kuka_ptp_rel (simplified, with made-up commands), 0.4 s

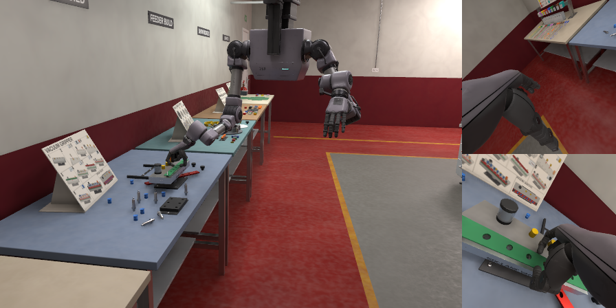R joints 8 -1 73 -38 -80 91, 453 -369 85, 0 0 -100, 10 -100 0, 14, tips 15 26 108, 23 65 109, 5 44 65, -12 42 58, -27 39 53. L joints 10 30 120 26 -90 14, 498 375 335, 0 0 -100, -100 0 0, 96, tips 15 12 123, 26 -105 124, 5 -106 125, -16 -106 122, -40 -102 103. Torso joints 689. Base. Camera 2029 629 615, -89 -40 -24, -41 91 1

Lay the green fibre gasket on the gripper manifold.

R: PTP_REL {A1 0.04, A2 0.01, A3 -0.24, A4 -0.01, A5 0.16, A6 0.12}
R: GRIP(0.0)
